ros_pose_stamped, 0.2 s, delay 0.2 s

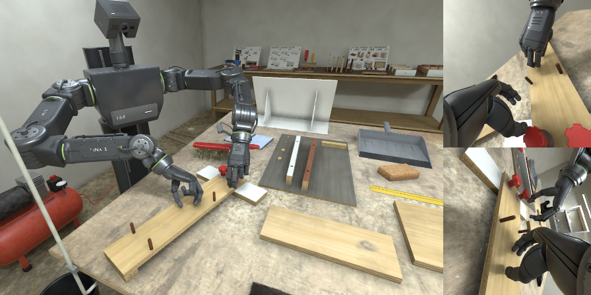R 615 -43 45, 42 -18 -89, 42 91 2, 28, tips 12 19 104, 20 59 105, 6 60 105, -8 34 56, -18 33 50. L 637 113 69, 0 0 -100, -64 77 0, 40, tips 8 -16 104, 20 -68 105, 5 -69 105, -9 -34 55, -18 -33 50. Base. Camera 1089 -268 476, -72 53 -45, 61 79 -3
right_pose: {position: {x: 0.6150, y: -0.0428, z: 0.0450}, orientation: {x: 0.212, y: 0.949, z: -0.043, w: 0.231}}
right_gripper: {position: 0.0281}
right_thumb: {thumb_x: 0.0123, thumb_y: 0.0188, thumb_z: 0.1043}
right_index: {index_x: 0.0198, index_y: 0.0592, index_z: 0.1053}
right_middle: {middle_x: 0.0056, middle_y: 0.0597, middle_z: 0.1051}
right_ring: {ring_x: -0.0081, ring_y: 0.0339, ring_z: 0.0557}
right_little: {little_x: -0.0179, little_y: 0.0328, little_z: 0.0503}
left_pose: {position: {x: 0.6371, y: 0.1132, z: 0.0685}, orientation: {x: 0.339, y: -0.941, z: -0.001, w: 0.000}}
left_gripper: {position: 0.0397}
left_thumb: {thumb_x: 0.0083, thumb_y: -0.0162, thumb_z: 0.1040}
left_index: {index_x: 0.0200, index_y: -0.0681, index_z: 0.1052}
left_middle: {middle_x: 0.0050, middle_y: -0.0688, middle_z: 0.1053}
left_ring: {ring_x: -0.0088, ring_y: -0.0343, ring_z: 0.0550}
left_little: {little_x: -0.0182, little_y: -0.0329, little_z: 0.0498}
base: {forward: 0.0000, left: 0.0000, turn_left: 0.000}

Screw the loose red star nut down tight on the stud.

right_pose: {position: {x: 0.6148, y: -0.0444, z: 0.0382}, orientation: {x: 0.210, y: 0.949, z: -0.050, w: 0.228}}
right_gripper: {position: 0.0297}
right_thumb: {thumb_x: 0.0125, thumb_y: 0.0186, thumb_z: 0.1043}
right_index: {index_x: 0.0221, index_y: 0.0621, index_z: 0.1061}
right_ring: {ring_x: -0.0081, ring_y: 0.0338, ring_z: 0.0553}
right_little: {little_x: -0.0175, little_y: 0.0329, little_z: 0.0500}
left_pose: {position: {x: 0.6140, y: 0.1176, z: 0.0674}, orientation: {x: 0.341, y: -0.940, z: 0.000, w: 0.001}}
left_gripper: {position: 0.0448}
left_thumb: {thumb_x: 0.0170, thumb_y: -0.0108, thumb_z: 0.1047}
left_index: {index_x: 0.0199, index_y: -0.0683, index_z: 0.1052}
left_middle: {middle_x: 0.0049, middle_y: -0.0692, middle_z: 0.1053}
left_ring: {ring_x: -0.0088, ring_y: -0.0343, ring_z: 0.0551}
left_little: {little_x: -0.0174, little_y: -0.0332, little_z: 0.0492}
base: {forward: 0.0001, left: 0.0000, turn_left: 0.000}
